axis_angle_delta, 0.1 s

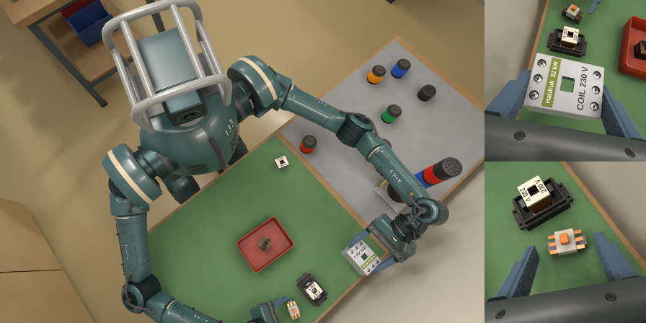R 591 -117 43, 25 67 -70, 94 -34 1, 66. L 599 135 142, 0 -72 -70, -100 0 -1, 76. Base. Camera 409 -117 1006, -25 19 -95, 64 77 -2

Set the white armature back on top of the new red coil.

right position: 0.5 1.3 -2.1; rotation: 0.01 -0.12 -0.99 0.3
left position: 0.0 0.0 0.0; rotation: -0.95 -0.26 -0.19 0.2; gripper: 6.6
